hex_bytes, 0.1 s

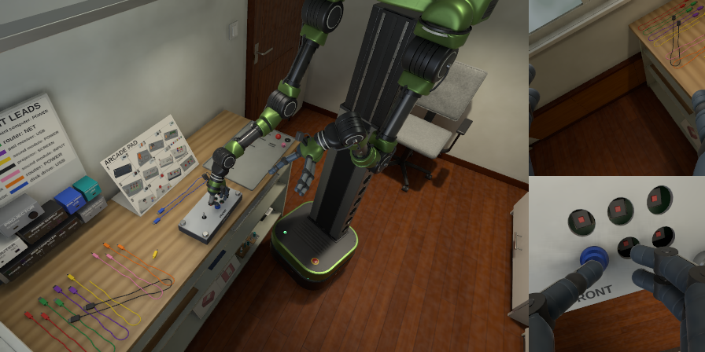R -129 1105 907, 8 99 11, 59 -14 80, 24, tips 0 -21 146, 12 20 147, -12 20 147. L 109 662 632, -61 53 -59, -49 34 81, 126, tips 0 75 145, 12 -75 147, -12 -74 146. Base. Camera 1184, 5 72 70, 100 -7 0

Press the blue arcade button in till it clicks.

8007F8848800800800CFC8008008008008008008008008007FE7FD7FB800800800000800800800800800800800800800800800800
